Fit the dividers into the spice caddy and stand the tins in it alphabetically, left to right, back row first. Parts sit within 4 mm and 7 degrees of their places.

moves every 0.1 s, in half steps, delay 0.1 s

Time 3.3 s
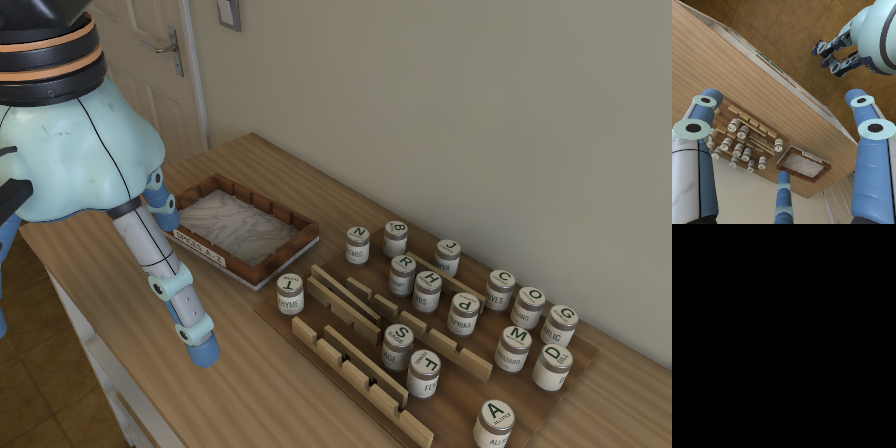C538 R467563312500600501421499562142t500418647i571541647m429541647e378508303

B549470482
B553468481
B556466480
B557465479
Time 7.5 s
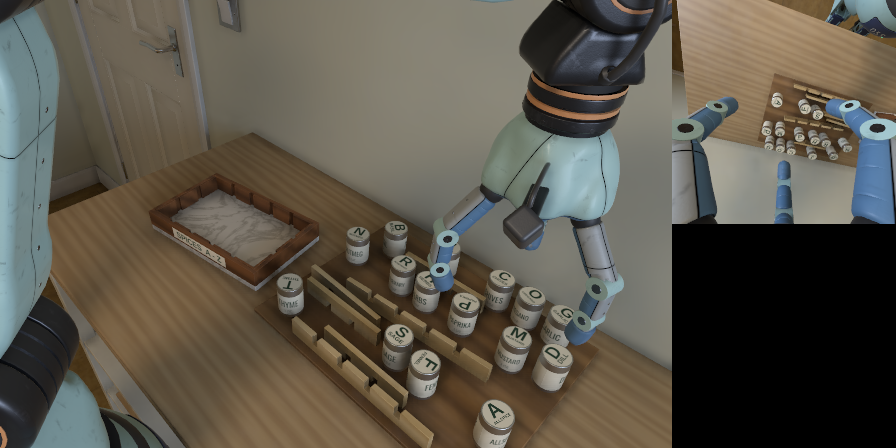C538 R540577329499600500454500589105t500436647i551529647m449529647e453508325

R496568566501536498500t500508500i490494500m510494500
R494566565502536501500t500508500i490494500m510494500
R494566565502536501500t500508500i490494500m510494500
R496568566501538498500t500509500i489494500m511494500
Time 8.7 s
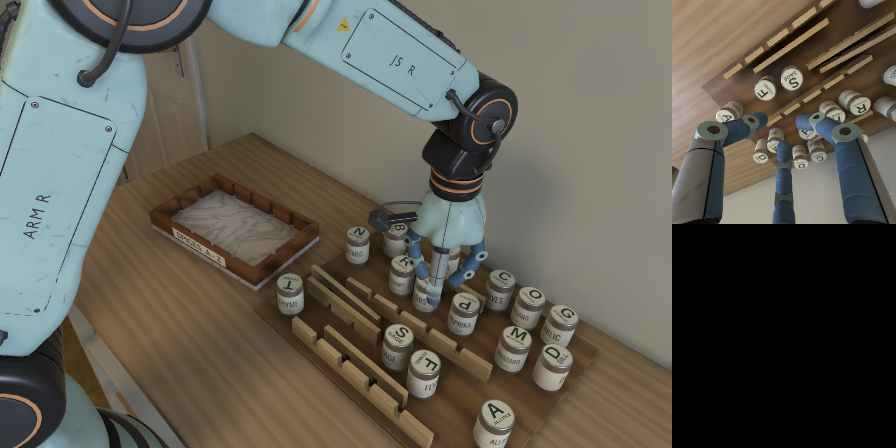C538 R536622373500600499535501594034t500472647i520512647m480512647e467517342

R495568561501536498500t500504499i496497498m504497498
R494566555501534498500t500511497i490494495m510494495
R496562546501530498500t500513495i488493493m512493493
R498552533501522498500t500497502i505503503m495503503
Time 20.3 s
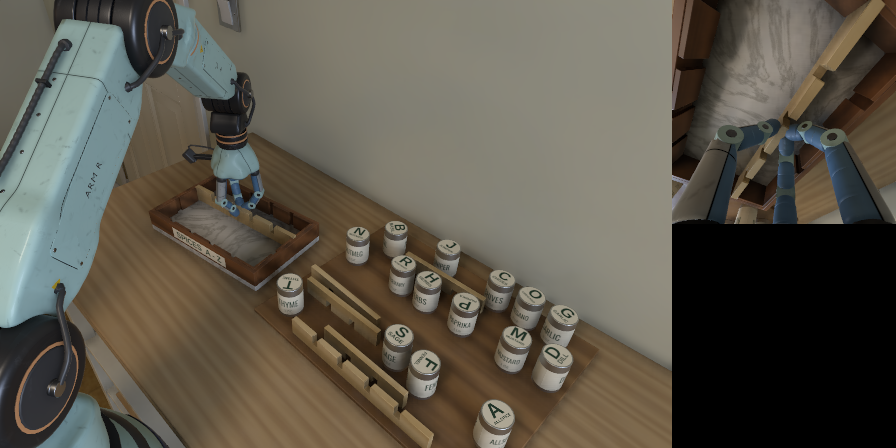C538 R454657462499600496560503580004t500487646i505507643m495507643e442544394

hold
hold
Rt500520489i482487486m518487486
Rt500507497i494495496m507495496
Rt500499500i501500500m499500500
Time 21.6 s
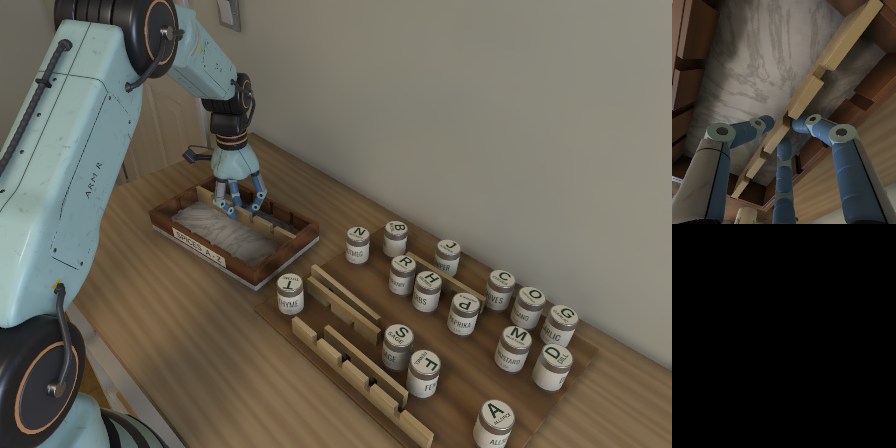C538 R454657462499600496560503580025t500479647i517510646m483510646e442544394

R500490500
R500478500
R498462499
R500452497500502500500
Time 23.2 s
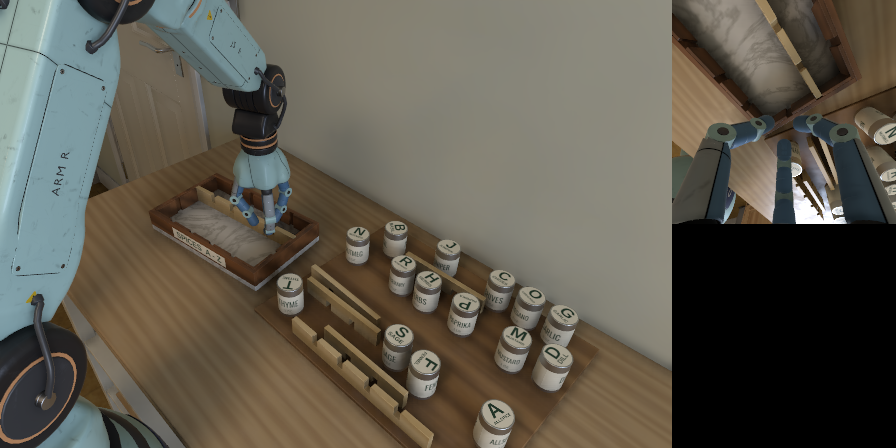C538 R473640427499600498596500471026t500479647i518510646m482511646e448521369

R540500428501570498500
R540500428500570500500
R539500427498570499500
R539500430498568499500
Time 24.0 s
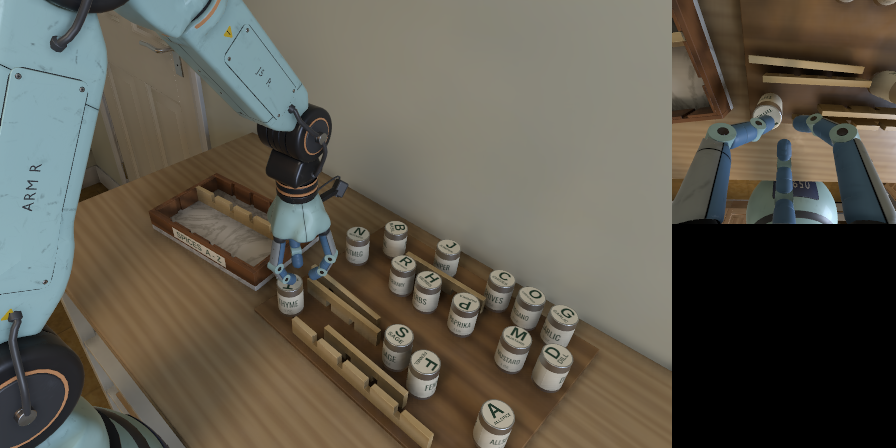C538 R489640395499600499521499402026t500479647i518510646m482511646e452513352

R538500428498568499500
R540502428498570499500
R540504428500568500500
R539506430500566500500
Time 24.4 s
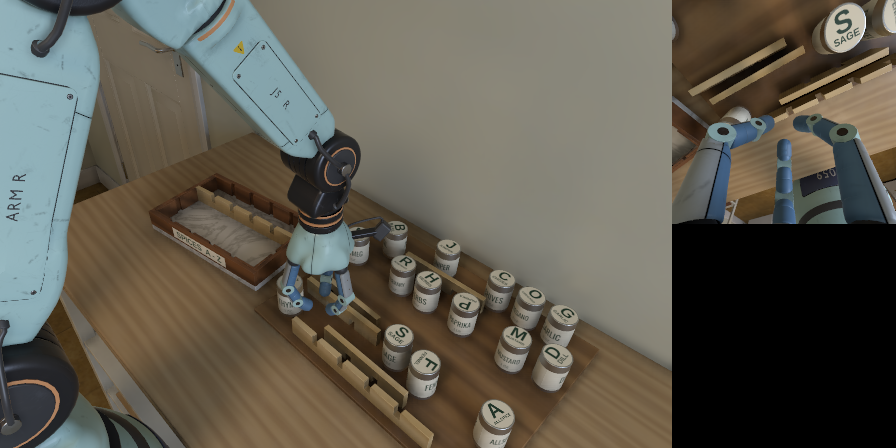C538 R498640379499600500468500405026t500479647i518510646m482511646e454511345

R536508434498562499500
R531512441498556499500
R524518453498538499500
R519522464498522499500
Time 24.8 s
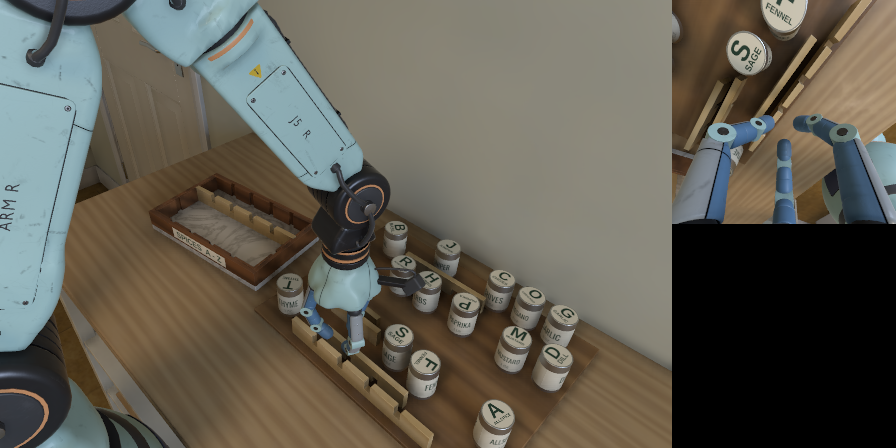C538 R505643366499600500430500428026t500479647i518510646m482511646e457511340

R512522477
R507518488
R502510497
R500504500
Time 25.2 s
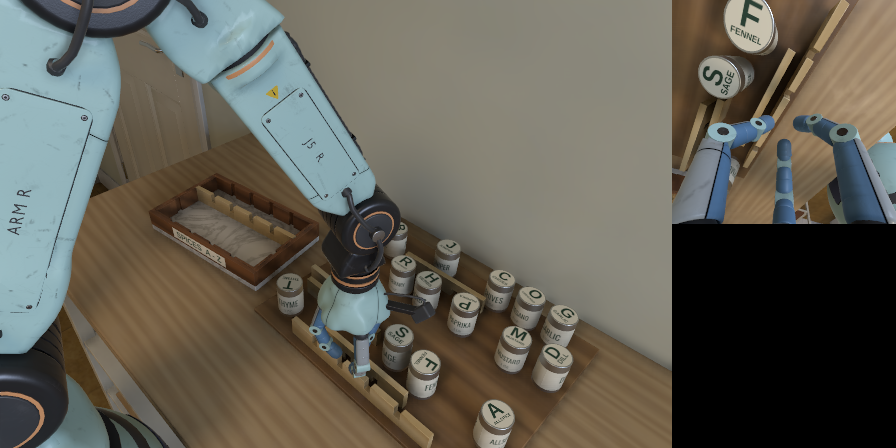C538 R507647361499600500426499433026t500479647i518510646m482511646e461513340

hold
hold
R501516498
R501532498501500498500
R503536500
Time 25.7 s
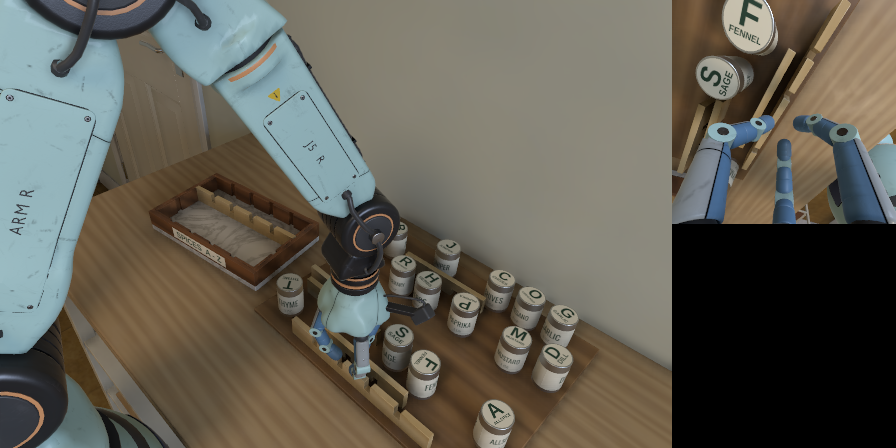C538 R507648361500600500426499432026t500479647i518510646m482511646e463514340

R502534501
R500526500
R498516499
R500508500
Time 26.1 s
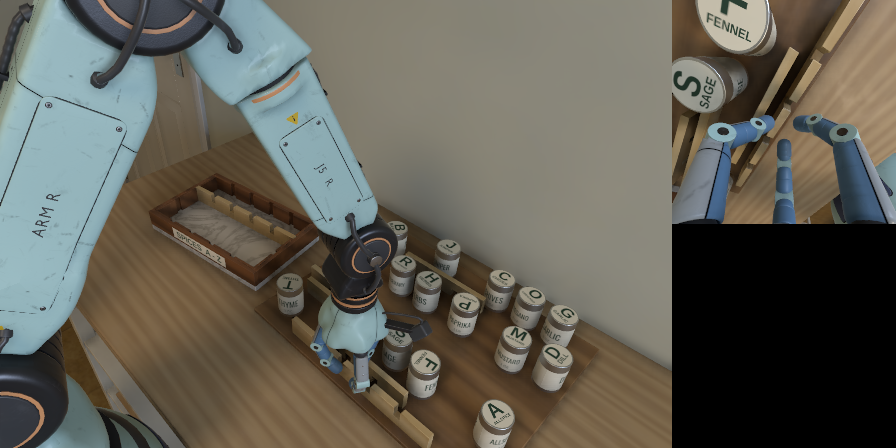C538 R508656361500600500426500432026t500479647i518510646m482511646e468517343

R500506500
R498504499
R497504498
R498506499
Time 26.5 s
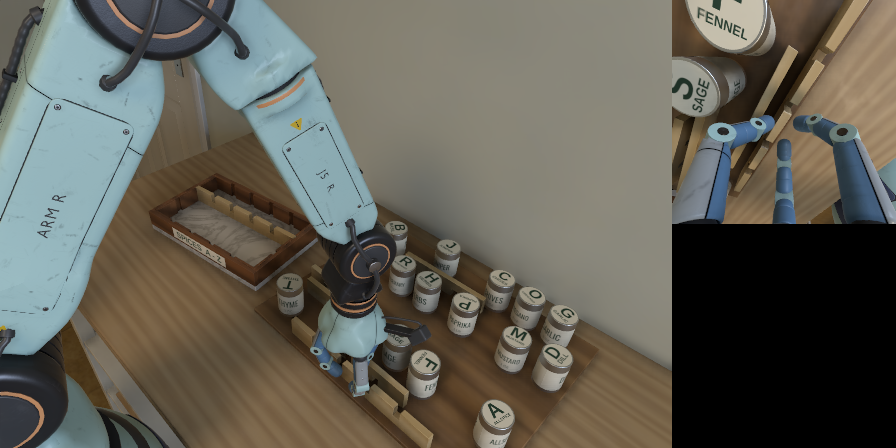C538 R508657361500600500426500432026t500479647i518510646m482511646e469518343

R498508499
R500506500
hold
hold
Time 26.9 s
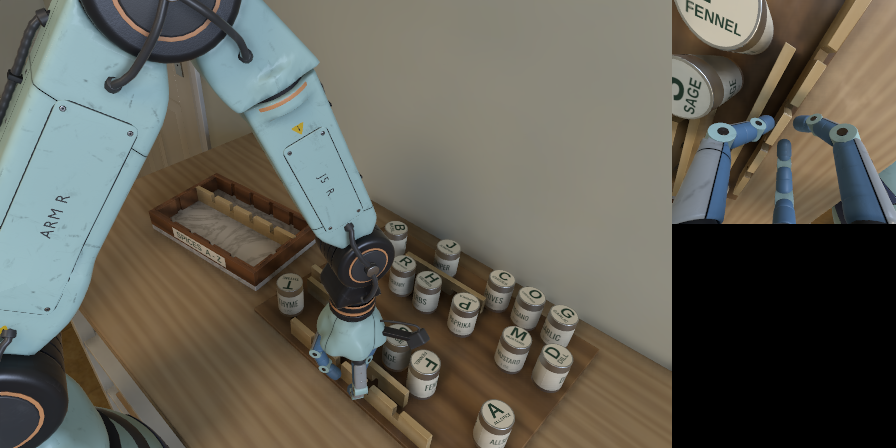C538 R507658361500600500426500432026t500479647i518510646m482511646e470519344

Rt500505500i497498500m504497500
hold
Rt500506500i496498500
Rt500506500i496498500m504498500
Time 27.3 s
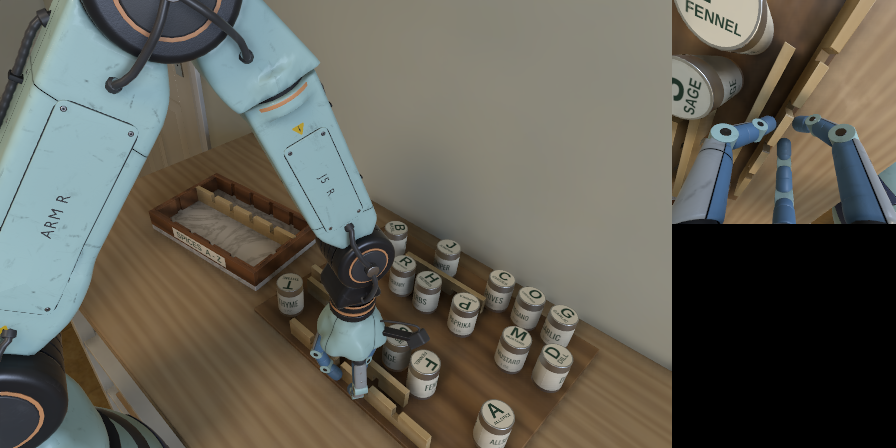C538 R507658361500600500426500432020t500482647i516509646m484509647e470519344

Rt500503500i496498500m504498500
Rt500500499i496497500m505497500
Rt500499499i496497500m505496499
Ri496497500m505496499
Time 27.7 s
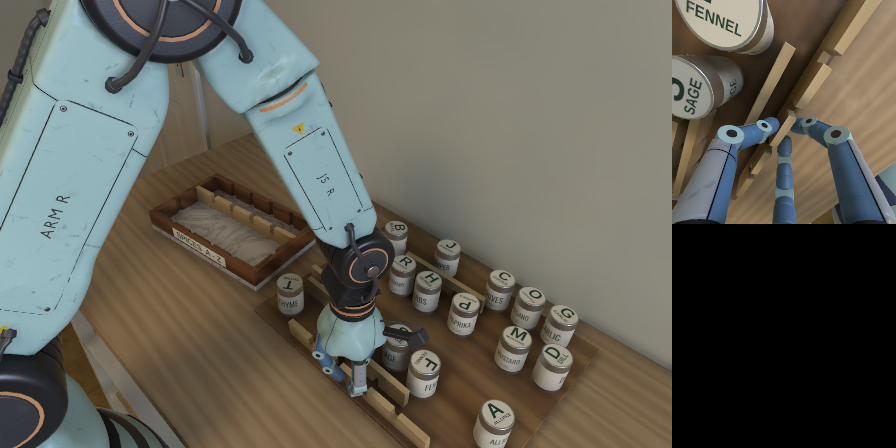C538 R507658361500600500426500432014t500484647i513508647m488508647e470519344

Ri500499500m505496500
Rm505497500
Rm505496499
Rt500507497i492495496m507495495
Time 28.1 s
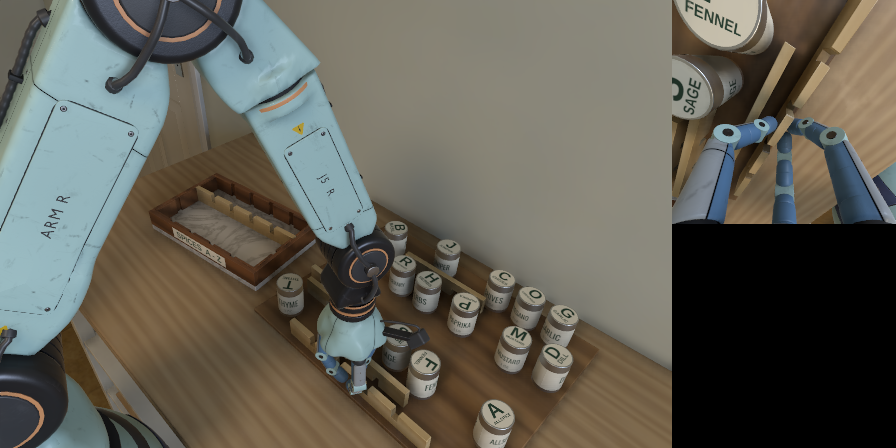C538 R507659361500600500426500432010t500482647i511506647m492506648e470519344

Rt500518491i479488486m518488485
Rt500527484i470482475m527482474
Rt500528482i470482473m527482473
Rt500527483i471483475m528482473
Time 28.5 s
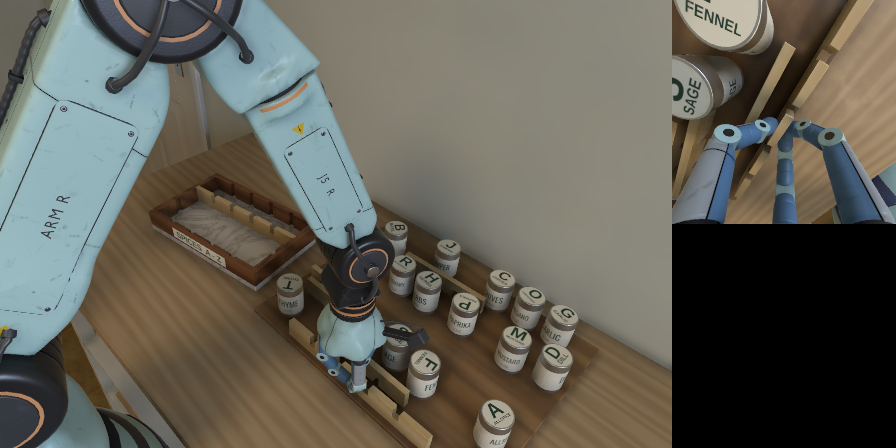C538 R507659361500600500426500432004t500484646i507504645m496504645e470519344

Ri472483475
Rt500526484
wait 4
R500498500
R500490500
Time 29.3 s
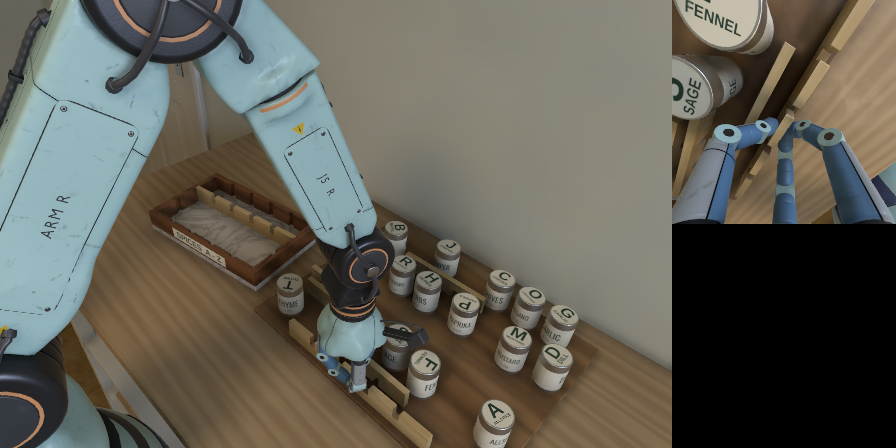C538 R507658361500600500426500432003t500485646i506504644m496504645e470519344

R500478500
R500462500
R498448499
R495436506
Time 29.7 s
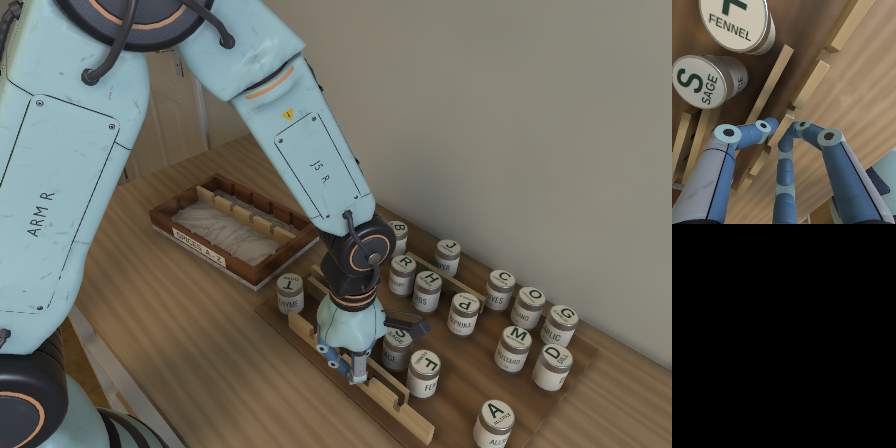C538 R507652361500600500426500432003t500485646i506504644m496504645e466516342

R489428519499496502500
R477440535498474503500
R468462551498450503500
R463482557496438505500
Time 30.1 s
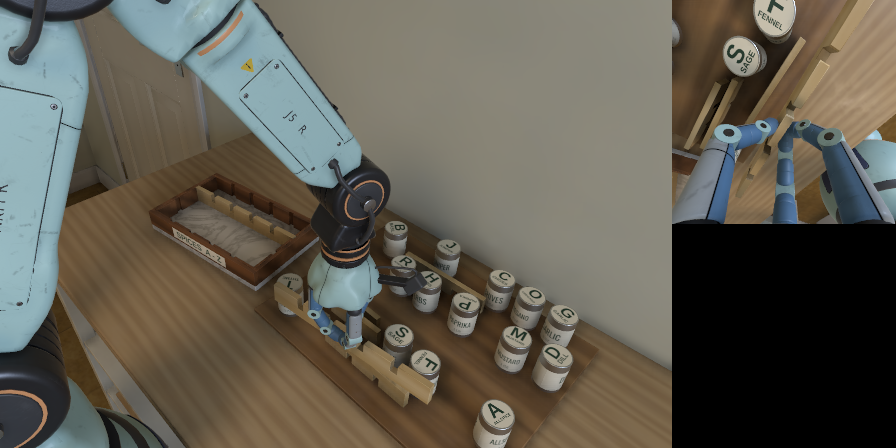C538 R504639366499600499436499423003t500485646i506504644m496504645e455510338

R462490562498434506500
R462496562498434506500
R461498560497432508500
R462500559498432509500
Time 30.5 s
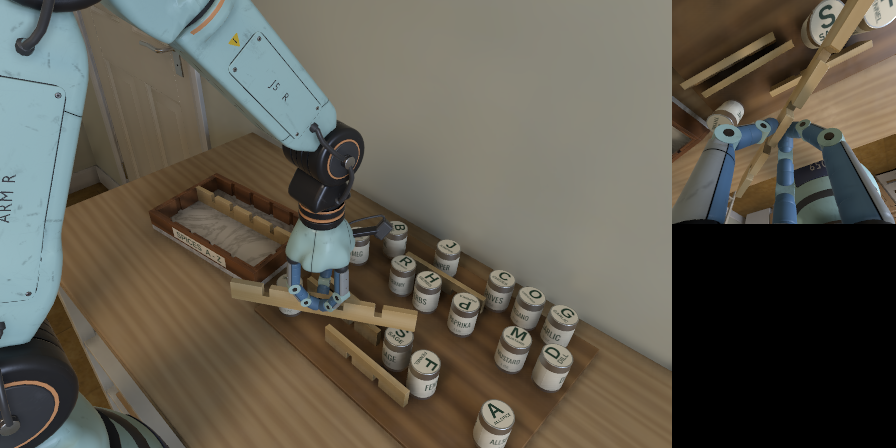C538 R495637379497600496481495402003t500485646i506504644m496504645e452510343

R461500560501432508500
R461500560501434508500
R461500560500434510500
R462500562500432510500
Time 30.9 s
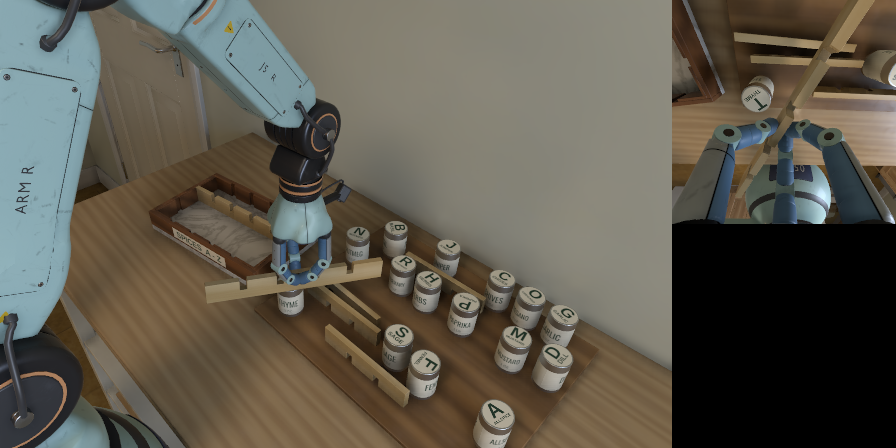C538 R486637394493599492539495408003t500485646i506504644m496504645e451513351

R462500559503434510500
R462500559505434511500
R462500559503434512500
R461500560503432512500
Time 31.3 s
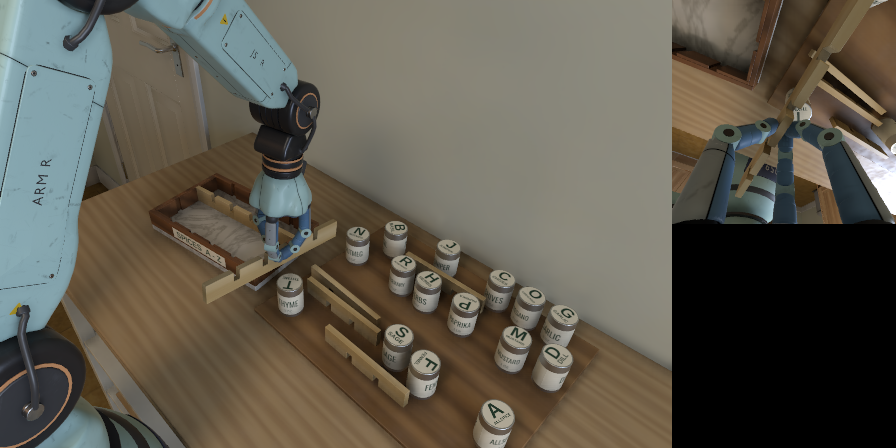C538 R478637406490599490575500434003t500485646i506504644m496504645e451515357

R462500559503434512500
R462500559503436512500
R462500559505434514500
R462500559505434514500
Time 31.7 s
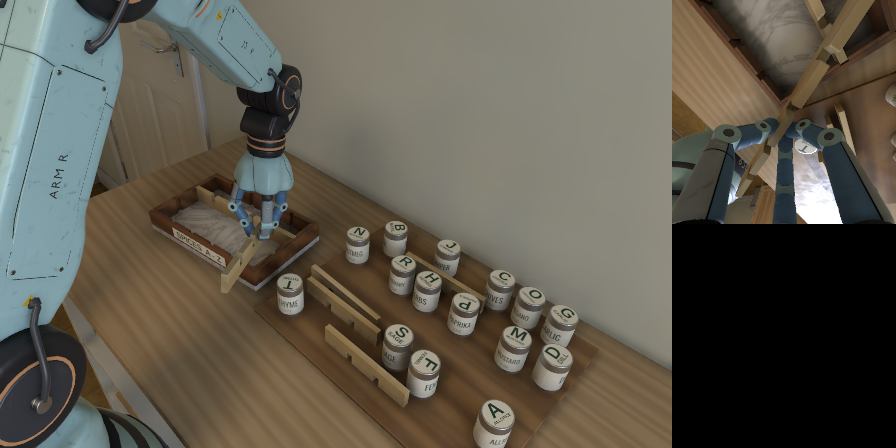C538 R470637419487598486597510479003t500485646i506504644m496504645e450519365

R462500559505434514500
R461502560507434515500
R461502560508434516500
R462504559508436516500
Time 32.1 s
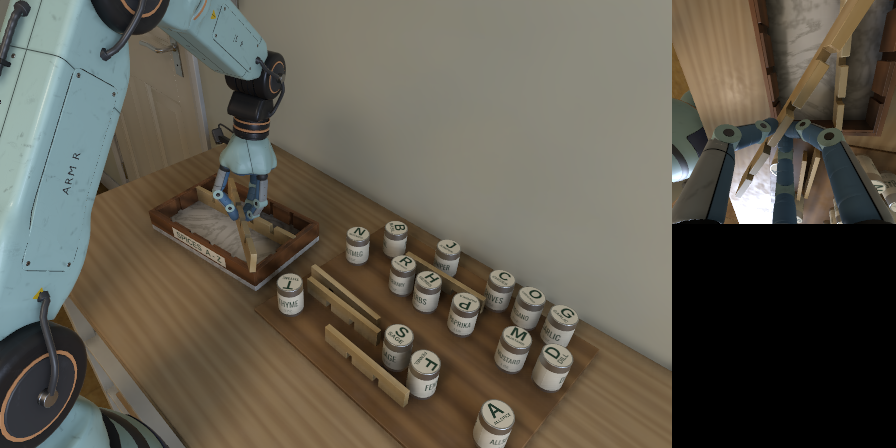C538 R461637432485597483594520529003t500485646i506504644m496504645e448525374

R462508559508434516500
R465512554507440515500
R470514548505450514500
R473520540504470508500
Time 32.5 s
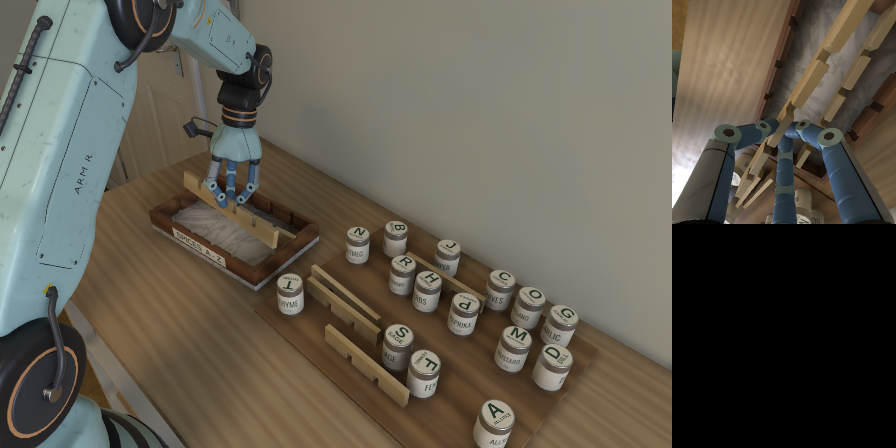C538 R453639444482596480567527569003t500485646i506504644m496504645e446532384

R478526533502488504500
R486526522502496501500
R496520509
R499512502
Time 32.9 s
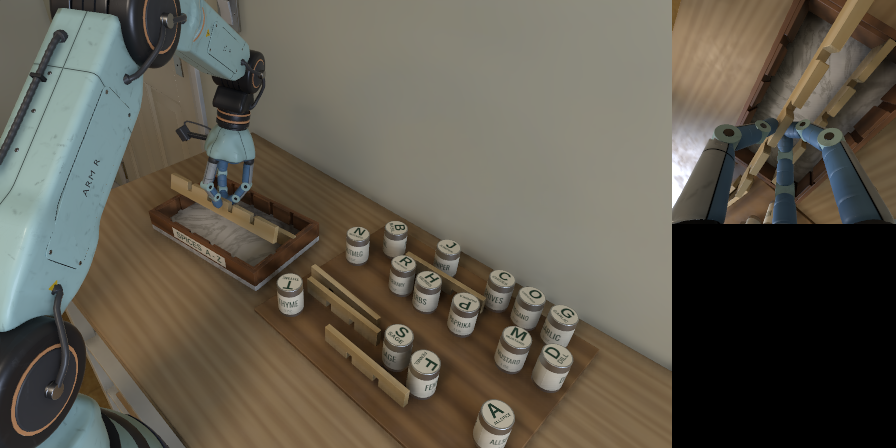C538 R449645451481596479559528576003t500485646i506504644m496504645e444540391

hold
hold
hold
R500506497500502503500
R500512497498504506500
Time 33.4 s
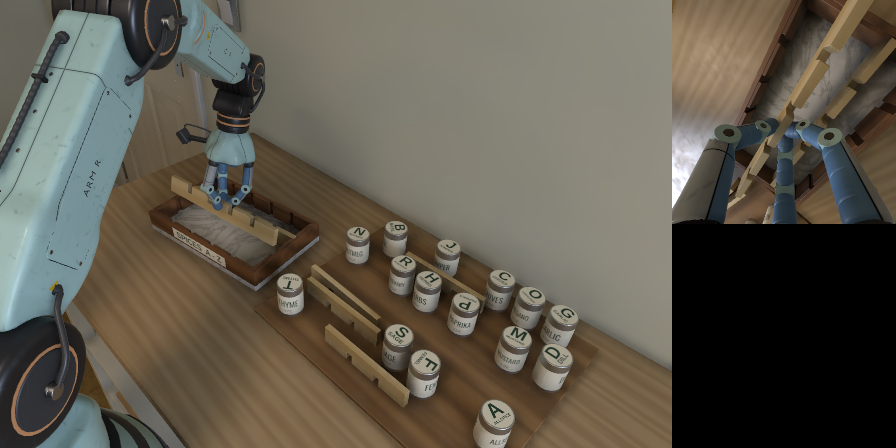C538 R449645451481596480559528576003t500485646i506504644m496504645e444540391

R500514497
R500512500
R500510500502500501500
R500508500
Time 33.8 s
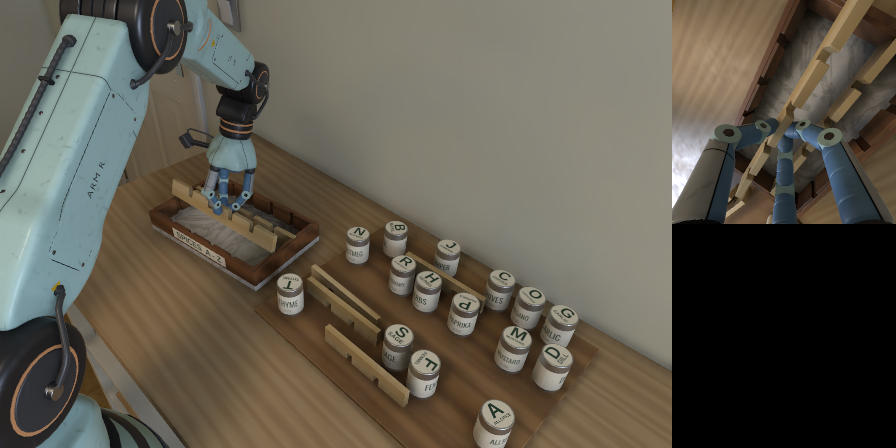C538 R449648450478595479560530575003t500485646i506504644m496504645e445541392

hold
R502502501500498500500
R503502502
R502504501500498500500
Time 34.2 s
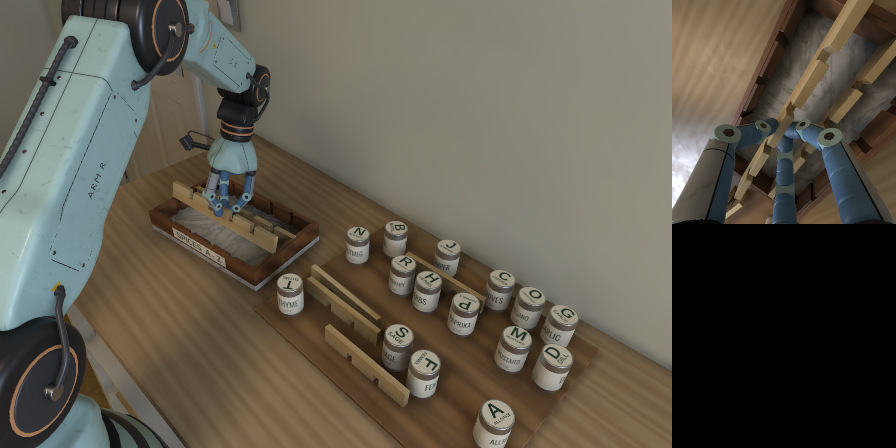C538 R449649450478595480559530575003t500485646i506504644m496504645e446542392

R501504498
R502502497498500499500
R502504497
R500504500498500496500
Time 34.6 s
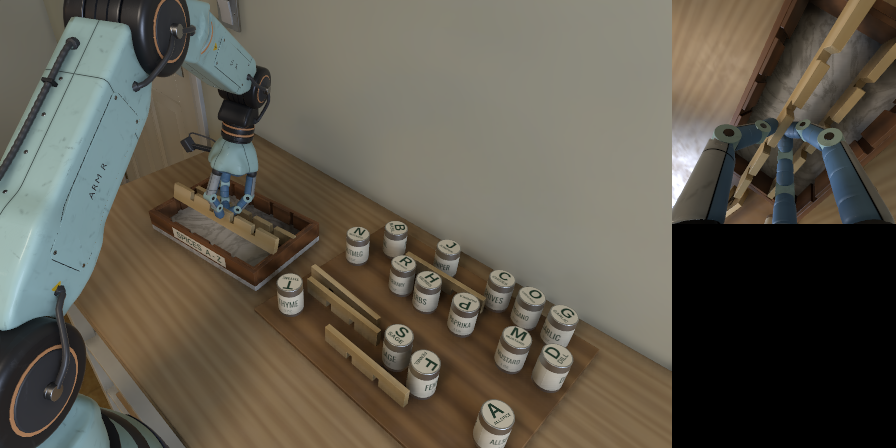C538 R450650450479595479559530575003t500485646i506504644m496504645e446542392

R500504500
R500504500498502499500
R502502501
R503502502498502499500
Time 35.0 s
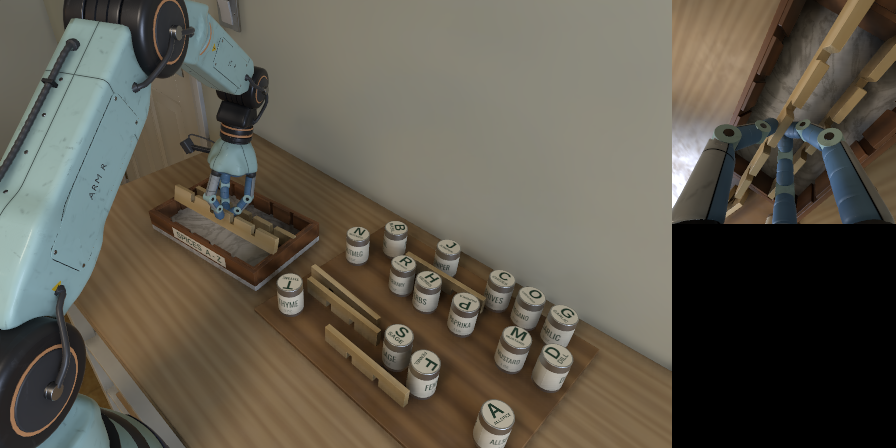C538 R450651450480595478560530574003t500485646i506504644m496504645e445543393

R503502502498502499500
R502502504501502498500
R500502500512502491500
R495502496522500484500
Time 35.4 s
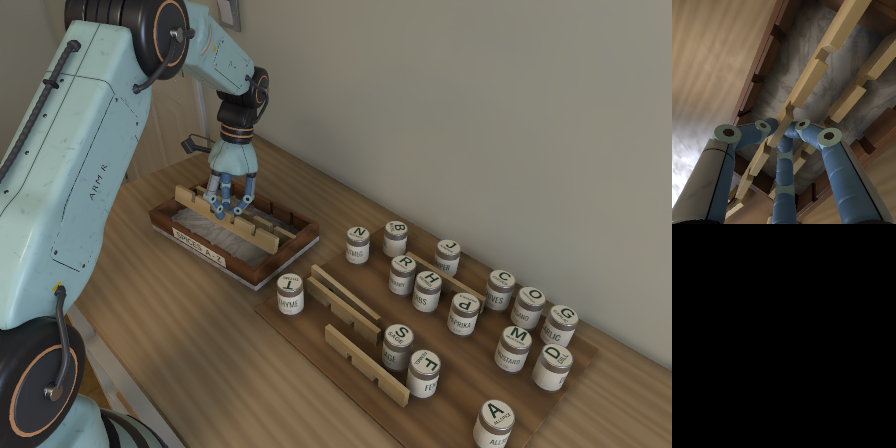C538 R450651451481596479561528574003t500484646i506504644m496504645e445544393

R490504493527498480500
R490506493524498481500
R495506494518498486500
R496506495512498491500
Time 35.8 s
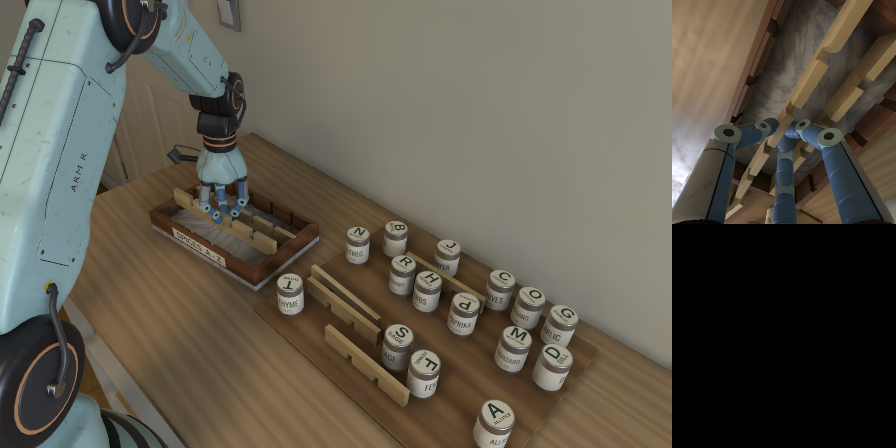C538 R448652449496600497563505577003t500485646i506504644m496504645e440533386

R497504498
hold
hold
R500506500
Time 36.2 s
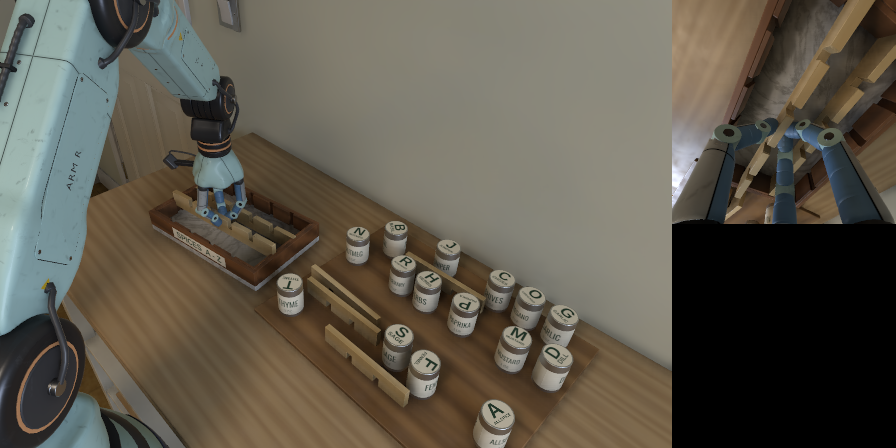C538 R448653449498600499563502578003t500485646i506504644m496504645e440532385

R500512500
R500514500
R500512500
R499512502
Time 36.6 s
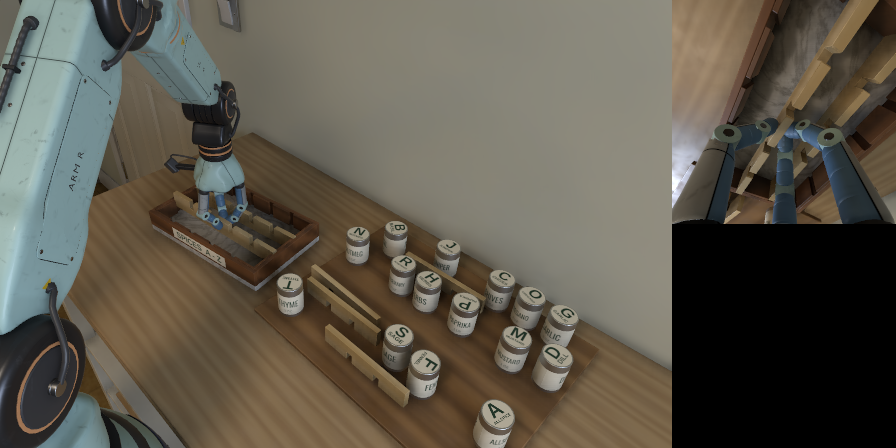C538 R448655449497600499563503578003t500485646i506504644m496504645e440533386

R499512502
R499508502
R500506500
hold
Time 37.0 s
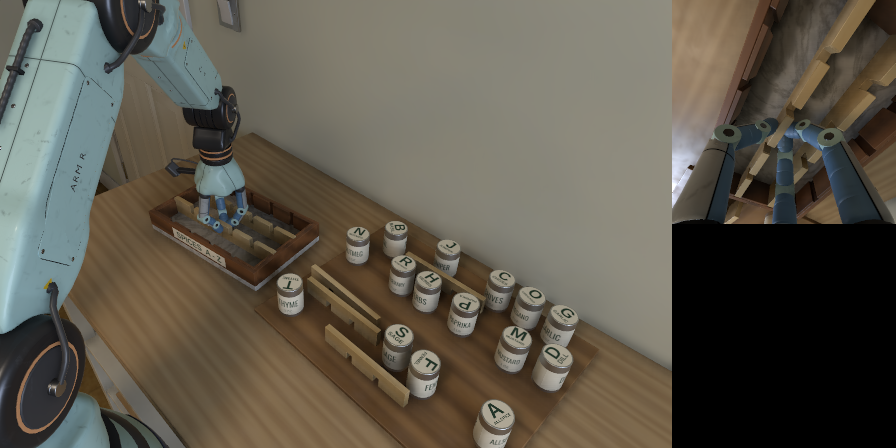C538 R448657449497600499563503578003t500485646i506504644m496504645e440534387

hold
hold
Rt500520489i478487483m522486482
R500500500t500507497i492495495m508495495
Rt500499500i501500500m499500500
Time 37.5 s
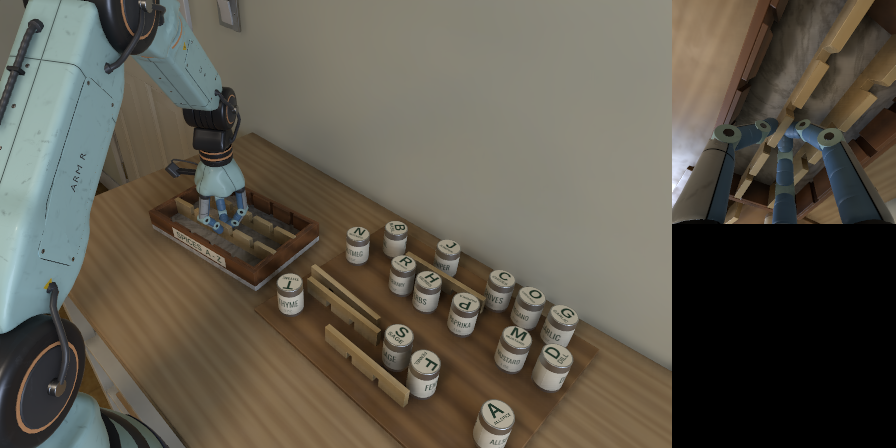C538 R448658449498600499563503578003t500484646i506504645m496504645e440535387

Rt500497500i503501500m497501500
Rt500495500i504502500m496502500
Rt500493499i509504500m489505500
Rt500493500i509505501m487506501
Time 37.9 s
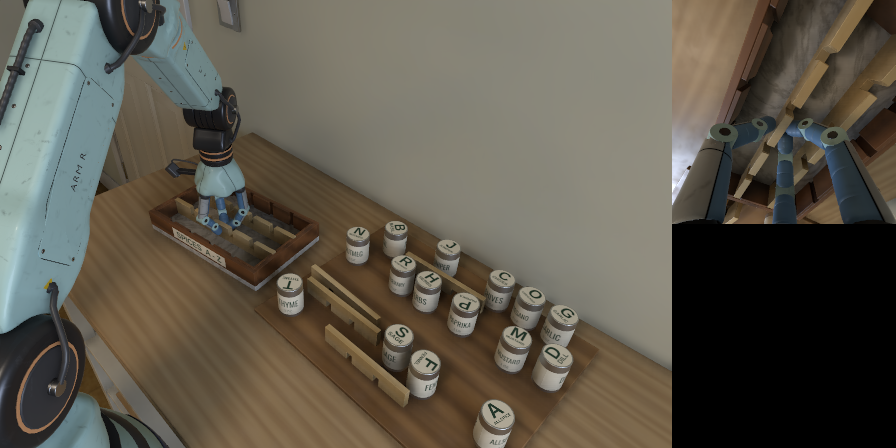C538 R448658449497600499563503578011t500480646i509506645m493506646e440535387

Rt500499500m490504501
Rt500502501
Ri502501501
R500498500t500502500
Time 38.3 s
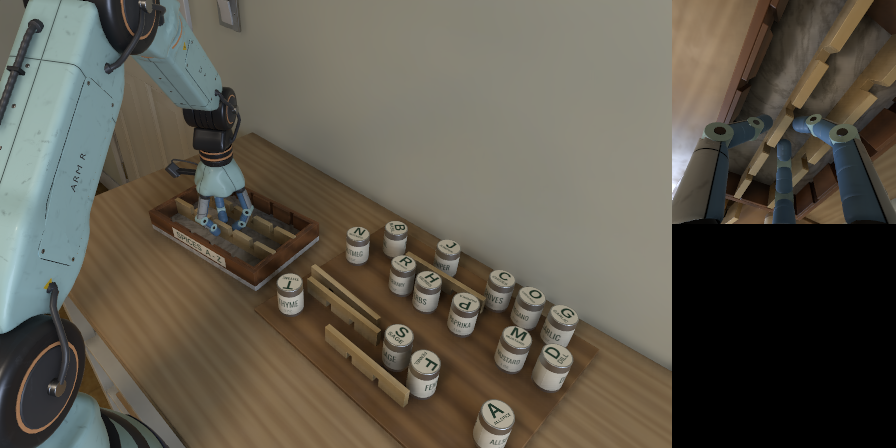C538 R448658449497600499563503578027t500477647i517511646m482511647e440535387

R500490500
R500480500
R500466500
R501454498
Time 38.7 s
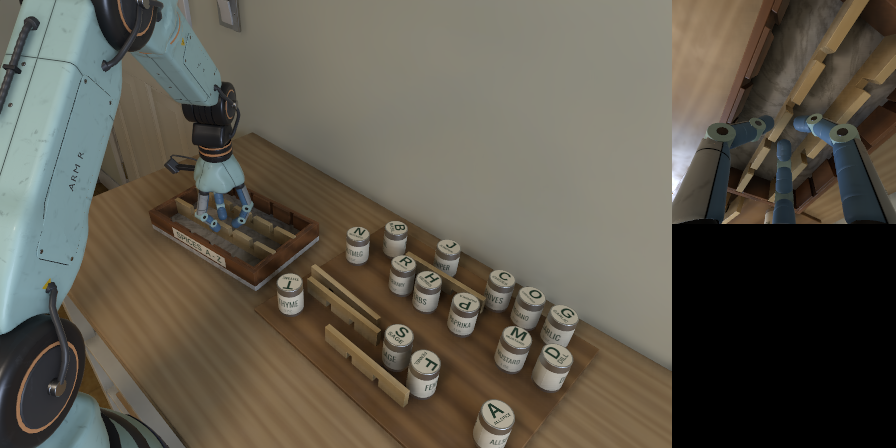C538 R448653449497600499563503578027t500479646i518511647m482511647e440532385

R509442492500502500500
R522438484500504500500
R548452465501506498500
R571474450501508498500
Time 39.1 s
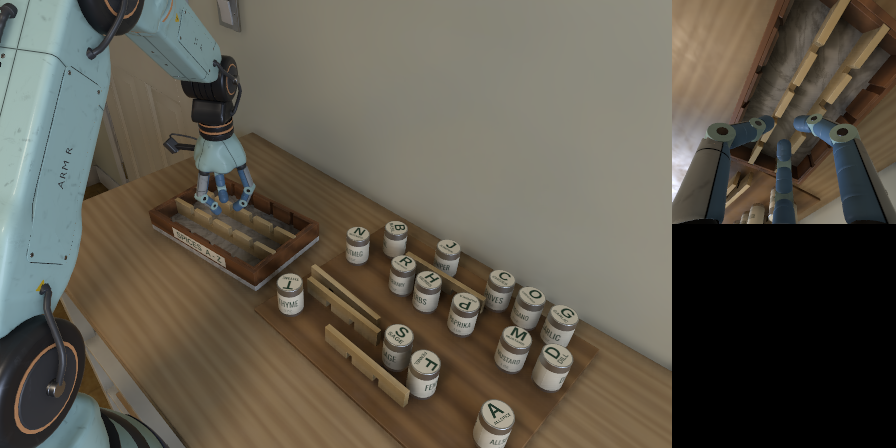C538 R452642446498600499564502577027t500479646i518511647m482511647e440527380

R581490443498508499500
R584496443498508499500
R584498443498508499500
R583500442500508497500
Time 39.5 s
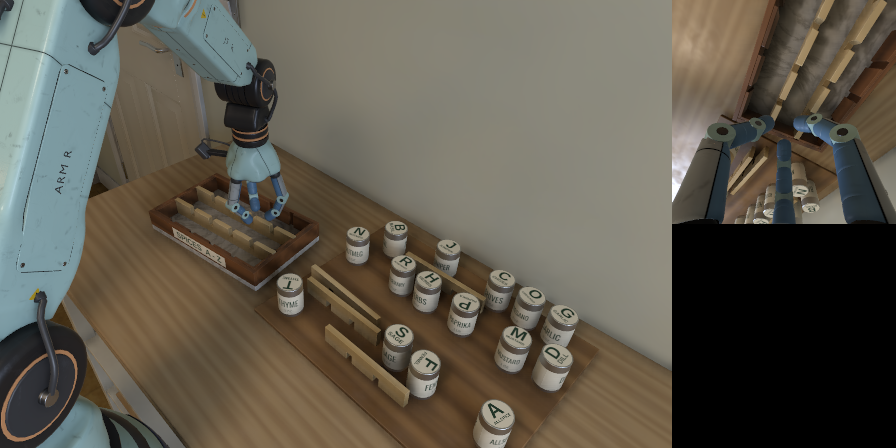C538 R469640434498600500569501572027t500479646i518511647m482511647e446522371

R583500442500508497500
R583500442500508497500
R583504442498508499500
R581506443498508499500
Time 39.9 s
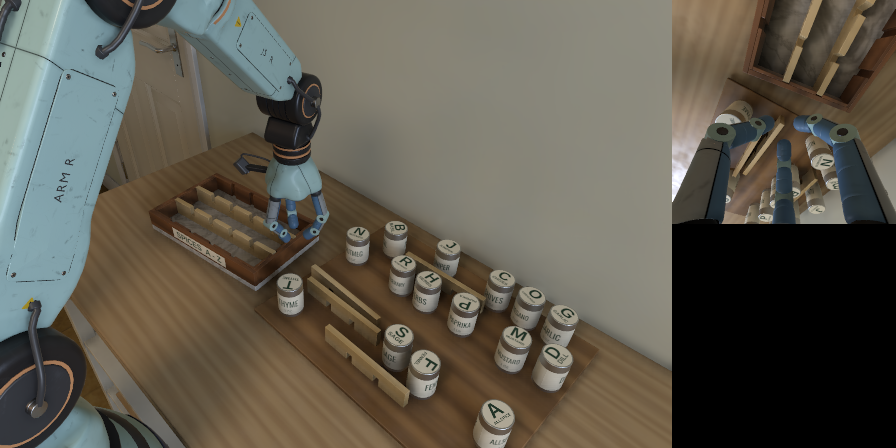C538 R487640421499600500573501568027t500479646i518511647m482511647e453520365

R576510447500508497500
R566514454501506498500
R552518463
R536522474498502499500
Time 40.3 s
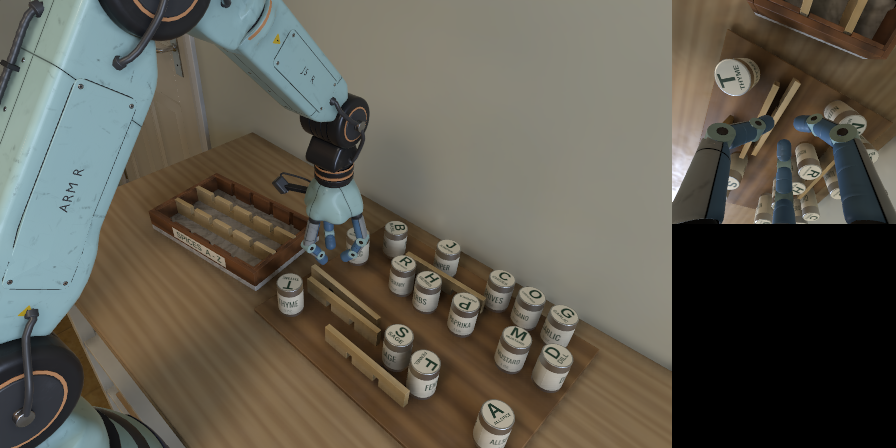C538 R504643409499600501577500564027t500479646i518511647m482511647e462521360

R522522484
R509518494
R504510498
hold
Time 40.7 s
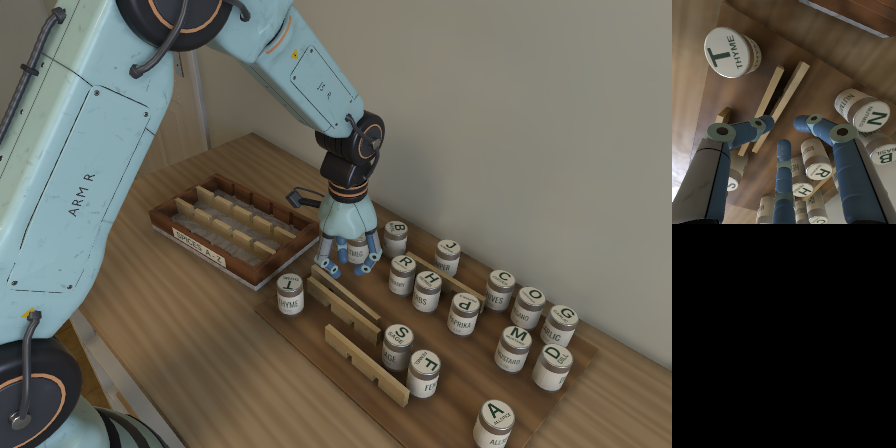C538 R507647407499600500577501564027t500479646i518511647m482511647e464523361

R500500500
hold
R500500500
R505504494
R508508489
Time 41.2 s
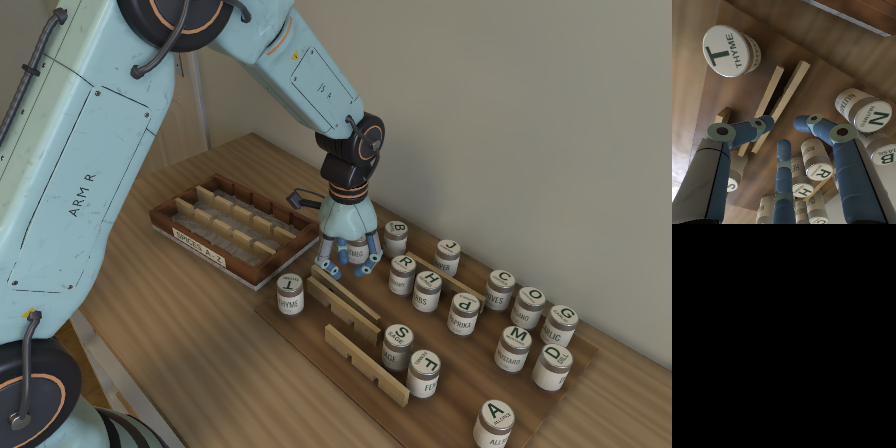C538 R507647407500600500577500564027t500479646i518511647m482511647e464523361

R506514492
R501520498
R500528500
R500532500
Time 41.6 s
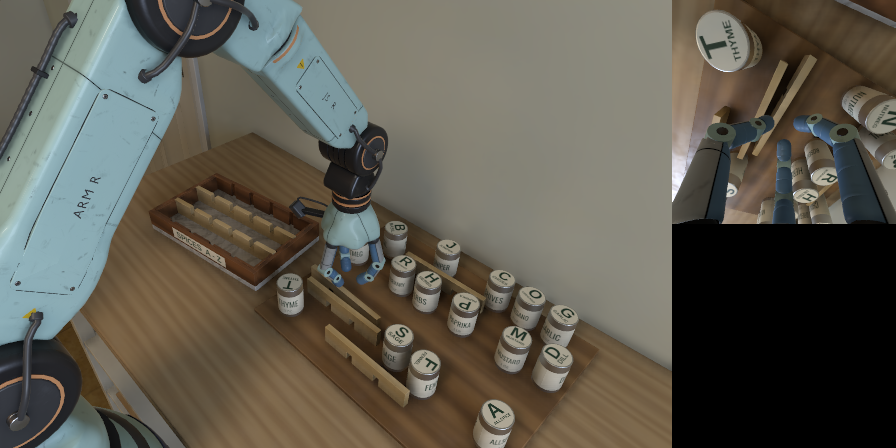C538 R508651405500600500577500564027t500479646i518511647m482511647e466525362

R500526500
R502516501501500498500
R500510500
R500506500
